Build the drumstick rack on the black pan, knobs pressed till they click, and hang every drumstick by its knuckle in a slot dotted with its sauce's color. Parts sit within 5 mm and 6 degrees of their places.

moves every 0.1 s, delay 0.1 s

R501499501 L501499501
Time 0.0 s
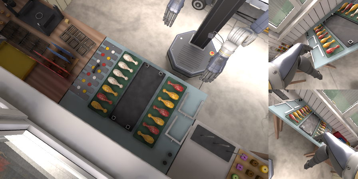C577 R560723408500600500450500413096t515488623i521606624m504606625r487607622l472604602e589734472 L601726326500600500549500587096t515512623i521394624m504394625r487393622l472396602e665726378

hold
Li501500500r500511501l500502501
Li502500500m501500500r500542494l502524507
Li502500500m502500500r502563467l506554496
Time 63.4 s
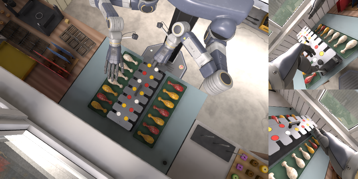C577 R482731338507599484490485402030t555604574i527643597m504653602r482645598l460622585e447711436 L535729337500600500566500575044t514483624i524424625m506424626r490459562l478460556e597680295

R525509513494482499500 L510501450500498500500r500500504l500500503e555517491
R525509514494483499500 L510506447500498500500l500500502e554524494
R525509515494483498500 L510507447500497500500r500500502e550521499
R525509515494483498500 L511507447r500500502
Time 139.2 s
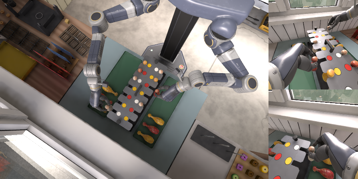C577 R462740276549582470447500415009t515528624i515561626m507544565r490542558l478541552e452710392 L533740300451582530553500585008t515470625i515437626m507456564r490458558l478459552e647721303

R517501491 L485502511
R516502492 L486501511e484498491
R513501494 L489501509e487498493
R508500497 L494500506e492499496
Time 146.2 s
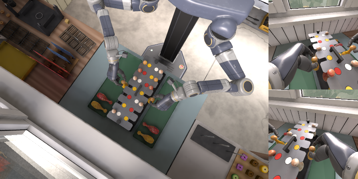C577 R483740314549582470447500415009t515530624i515564625m507545565r490542558l479541552e446709426 L527740287452582531553499585009t515471625i516437626m506456565r490458558l478458552e642719300

R513501495 L490500509
R517502493e499496486 L486501511
R517502491 L485502512
R516501492 L486501510e487498494
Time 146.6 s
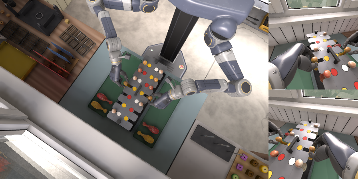C577 R489741311549582470447500415009t515530624i515564625m507545565r490542558l479541552e445708420 L522741290451582531553500585009t515471625i516437626m506456565r490458558l478458552e637720298

R513501494 L489501508e489497495
R508500497 L494500505
hold
hold
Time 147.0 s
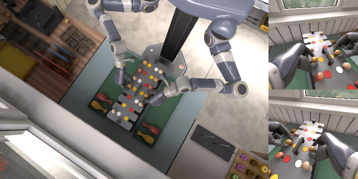C577 R493742308549582470447500415009t515530624i515564625m507545565r490542558l479541552e446708416 L517742293451582531553500585009t515471625i516437626m506456565r490458558l478458552e634719297

hold
hold
R500500500t500504499i500495499 L501500501t501495499i501505499
Rt500501500i500498500 Lt500498500i500502500
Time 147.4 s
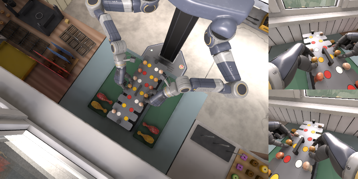C577 R493742308549582470447500415009t515530624i515564625m507545565r490542558l479541552e446708416 L518742293451582531553500585009t515471625i516437626m506456565r490458558l478458552e634719297

R501500501t500499500i500501500 Lt500501500i500499500
R501498502t500498500i500502500 L501498501t500502500i500498500
R499490502t500497500i500503500 L502491500t500503500i500497500
R495483503t500496500i500504500 L505483497499500500500t500504500i500496500
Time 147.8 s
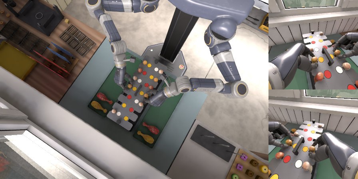C577 R493741308549582470447500415012t515528624i515566625m507545565r490542558l479541552e446707417 L518741293451582531553500585013t515473625i516435626m506455565r490458558l478458552e634718297

R483483503501500502500t500490500i500509500m500498503r500500502l500499502 L511482485498500498500t500511500i499489500m500501503r500502503l500501502
R470486502502500504500t500491500i500508500m499500506 L516487472498500496500m500502504r501503504l500502505e509487501
R460495499503500505500t500493500i500506500m499500506r500499506l500499505 L517497463497500495500m500501507r500501506l500501504e506489501
R456506495504500507500m500500506 L515507459496500494500t500502499m500500506l500500503e502494500
